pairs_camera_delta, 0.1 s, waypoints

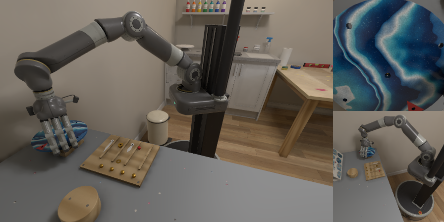R -441 101 646, 0 87 49, 62 38 -69, 152, tips 0 -112 162, 30 104 170, 0 108 166, -30 105 169. Base. Camera 486, 1 -86 -50

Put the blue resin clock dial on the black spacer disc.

position x=+0 y=+2 z=+1 rotation rx=-0.2 ry=-0.2 rz=-0.4 thumb thumb_x=+0 thumb_y=+23 thumb_z=+12 index index_x=+0 index_y=-16 index_z=+7 middle middle_x=+0 middle_y=-10 middle_z=+5 ring ring_x=+0 ring_y=-12 ring_z=+6 | base forward=+1 left=+0 turn_left=+0.0
